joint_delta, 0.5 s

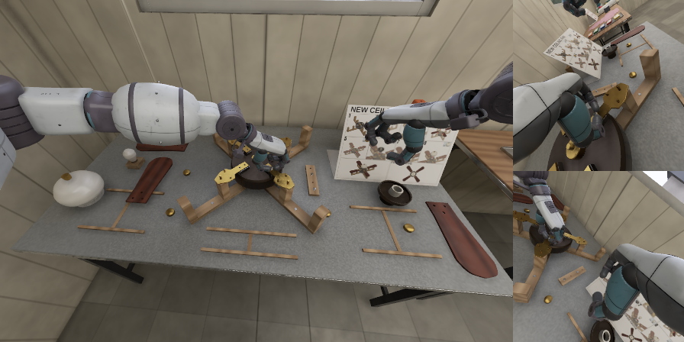R joints 127 73 -96 124 79 -55 23, 645 -264 274, 1 0 -100, 85 52 1, 22, tips 24 28 133, 25 87 135, 9 54 92. L joints 116 46 -104 111 83 -35 -1, 672 31 118, 3 -6 -100, -40 92 -7, 0, tips 23 -42 133, 27 -71 135, 9 -54 88. Torso joints 425. Base. Camera 218 13 615, 66 11 -75, 16 -99 0

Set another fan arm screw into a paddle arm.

R500500500500500500500499t500500500i500500500m500500500 L500500500500500500500506t500503500i499496500m500500501 B500500500
